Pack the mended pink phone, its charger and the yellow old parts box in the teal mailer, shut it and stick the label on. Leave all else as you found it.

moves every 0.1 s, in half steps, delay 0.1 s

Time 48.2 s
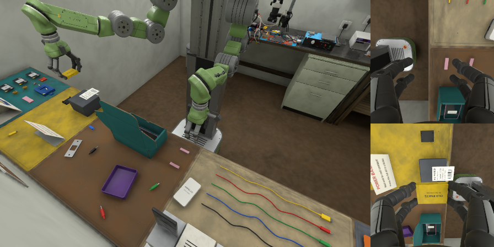C547 R363618440500600500550500586057t518463646i518536646m482536646r482463646e426578480 L515650375500600499449500414074t518545646i518455646m482455646r482545646e550608441

hold
hold
hold
hold
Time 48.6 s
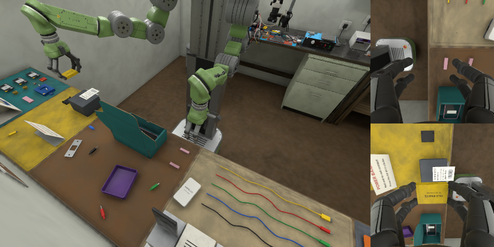C547 R363618441500600500550500586057t518463646i518536646m482536646r482463646e425578480 L515649375500600499449499414074t518545646i518455646m482455646r482545646e550608442

hold
hold
R526508489 Lt500495500i500505500m500505500r500495500
R551518477 Lt500490500i500510500m500510500r500490500
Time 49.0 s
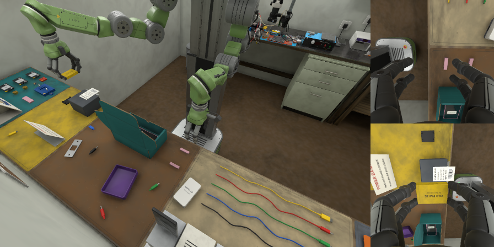C547 R363619440500600500550500586057t518463646i518536646m482536646r482463646e425578480 L515650375500600500449500414074t518545646i518455646m482455646r482545646e550608441

R575526462 Lt500488500i500512500m500512500r500488500
R589530450 Lt500488500i500512500m500512500r500488500
R595536445 Lt500489500i500511500m500511500r500488500
R596536446 Lt500496499i500506499m500506499r500494499
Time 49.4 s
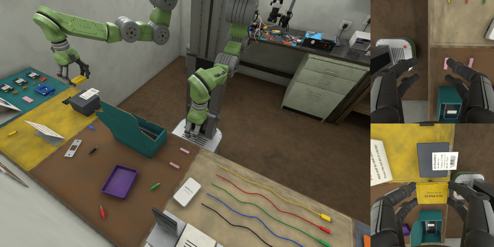C547 R377624433500600500550500586057t518463646i518536646m482536646r482463646e434584479 L515649375500600499449499414050t518533647i518467647m482467646r482534646e550608441

R597534448 Lt500499500i500501500m500501500r500499500
R596530451 Lt500499500i500501500m500501500r500499500
R598528454 Lt500493499i500508499m500508499r500492499
R601526455 Lt500499500i500502500m500501500r500499500
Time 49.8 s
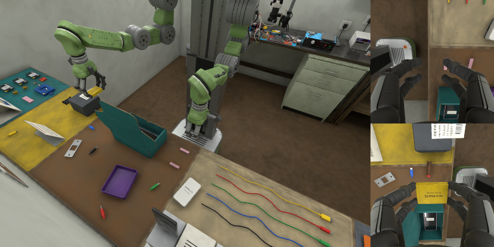C547 R397631421500600500550500586057t518463646i518536646m482536646r482463646e445592477 L515650375500600499449500414039t518528646i518472646m482472646r482528646e550608441

R602524454 Lt500498500i500504500m500504500r500497500
R602524452 Lt500502501i500498501m500498501r500502501
R598524450
R594526447500498500500
